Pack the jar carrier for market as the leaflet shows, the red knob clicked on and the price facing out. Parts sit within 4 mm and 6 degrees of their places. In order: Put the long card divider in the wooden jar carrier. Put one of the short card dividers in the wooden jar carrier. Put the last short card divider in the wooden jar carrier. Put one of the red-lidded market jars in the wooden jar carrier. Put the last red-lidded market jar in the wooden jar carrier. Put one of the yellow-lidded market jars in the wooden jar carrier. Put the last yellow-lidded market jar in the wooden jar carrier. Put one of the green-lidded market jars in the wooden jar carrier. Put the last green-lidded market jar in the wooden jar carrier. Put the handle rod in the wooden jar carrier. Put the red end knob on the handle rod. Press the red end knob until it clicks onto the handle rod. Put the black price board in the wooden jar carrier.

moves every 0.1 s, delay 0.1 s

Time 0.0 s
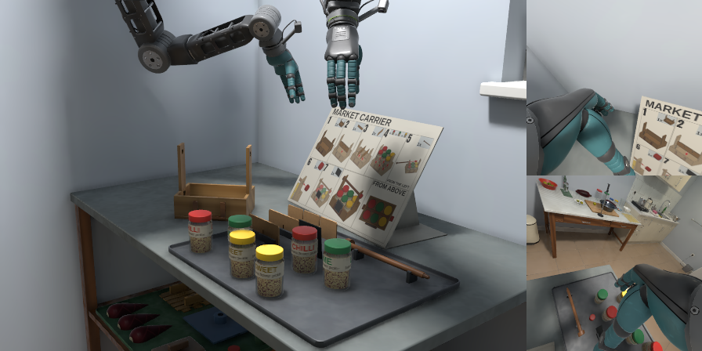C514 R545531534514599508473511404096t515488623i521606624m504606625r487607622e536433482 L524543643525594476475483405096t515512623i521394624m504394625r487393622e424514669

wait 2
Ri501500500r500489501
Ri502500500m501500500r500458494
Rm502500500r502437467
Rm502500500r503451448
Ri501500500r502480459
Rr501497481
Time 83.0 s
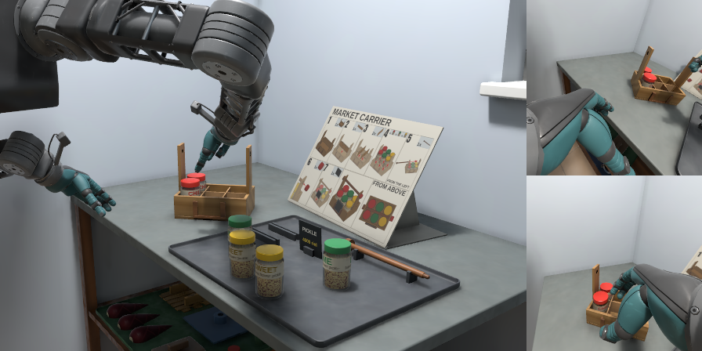C514 R465575576452584526515479597057t515511625i524583625m506583625r490540566e488504458 L410596556570572496510485402096t515512623i521394624m504394625r487393622e308577584

R509499478502481496500
R509499477502480496500
R509500477502480496500
R509499478502480495500
R509499478502481495500
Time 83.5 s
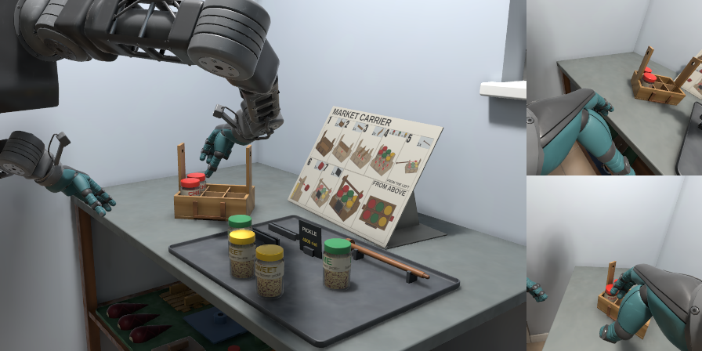C514 R469574565451587513482476595057t515511625i524583625m506583625r490540566e487502456 L410596556570572496510485402096t515512623i521394624m504394625r487393622e308577584

R509499477502481495500
R509500476501481496500
R509500477501480496500
R509500478501480496500
R509500477501481495500
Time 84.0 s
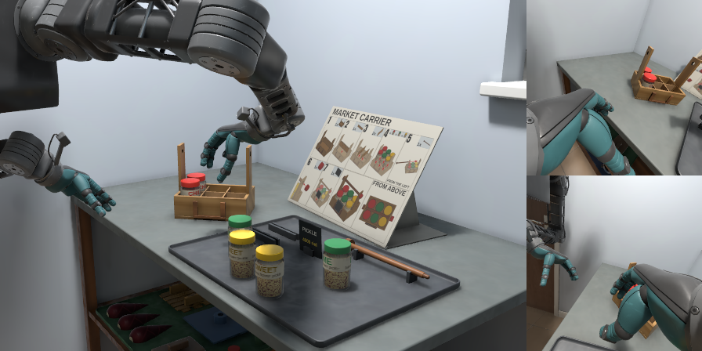C514 R473574552456590500449476583057t515511625i524583625m506583625r490540566e487501456 L410596556570572496510485402096t515512623i521394624m504394625r487393622e308577584

R509500477501481495500
R508500476501480495500
R508500477502480496500
R508500477502481496500
R508500477501481496500
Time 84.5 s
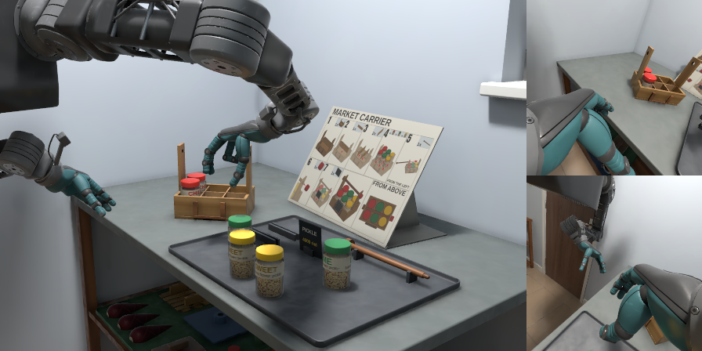C514 R478574541465593490425479563057t515511625i524583625m506583625r490540566e487501457 L410596556570572496510485402096t515512623i521394624m504394625r487393622e308577584

R508500477501481495500
R508500477501480495500
R508499476501480495500
R508499476501481495500
R509499476502481496500
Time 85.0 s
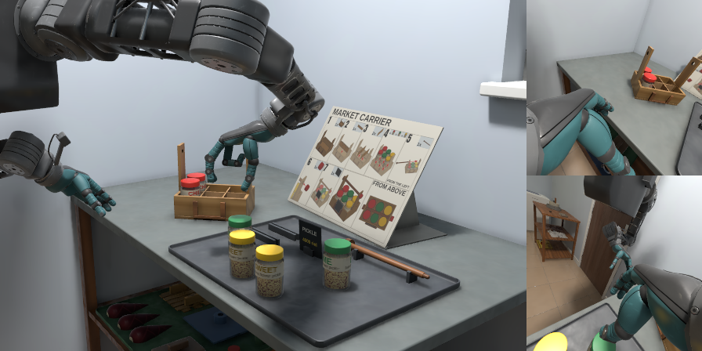C514 R483574528478596483406484530057t515511625i524583625m506583625r490540566e487501456 L410596556570572496510485402096t515512623i521394624m504394625r487393622e308577584

R508500476502481496500
R508500476501480495500
R507500476501480495500
R508500476501481495500
R506508479501481496500
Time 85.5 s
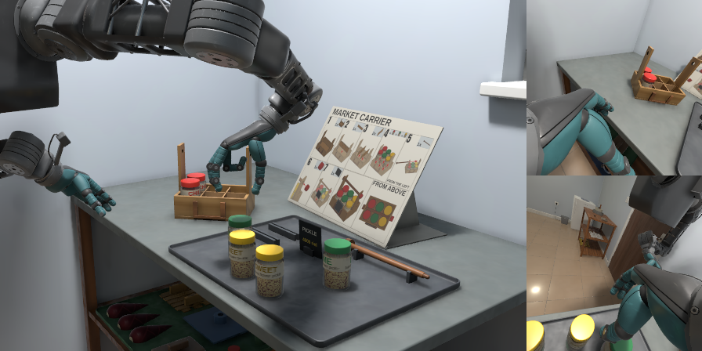C514 R487574516493598481400492497057t515511625i524583625m506583625r490540566e485498453 L410596556570572496510485402096t515512623i521394624m504394625r487393622e308577584

R505518484502481496500
R501526491501483496500
R500528497501486496500
R500521500501491498500
R500510500
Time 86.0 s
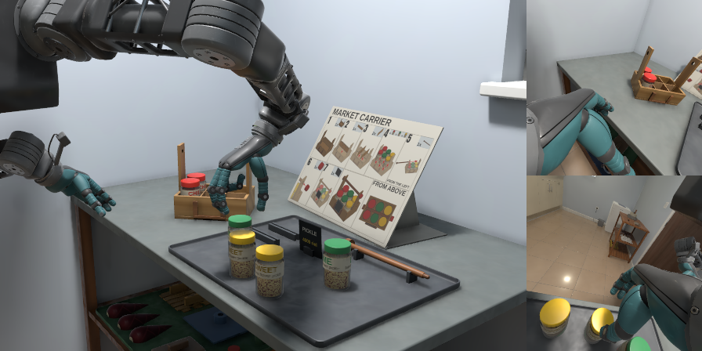C514 R490583509505598483406499467057t515511625i524583625m506583625r490540566e485499453 L410596556570572496510485402096t515512623i521394624m504394625r487393622e308577584

hold
hold
hold
R499506500499501499500t500498500i500502500m500502500
R499513499
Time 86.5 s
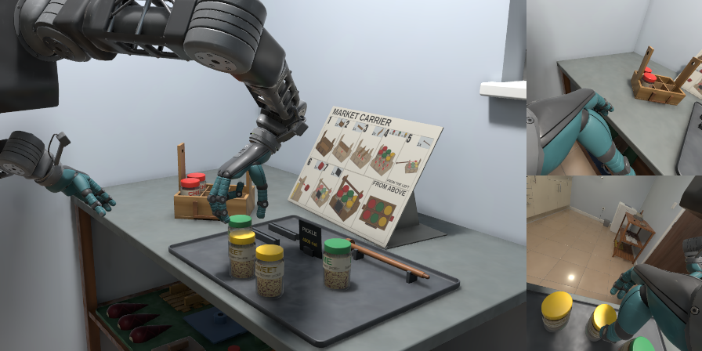C514 R490585509506598484407500464057t515511625i524583625m506583625r490540566e486500454 L410596556570572496510485402096t515512623i521394624m504394625r487393622e308577584

R499520499i500502500
R500522499
R500521500
R501517499
R500510500
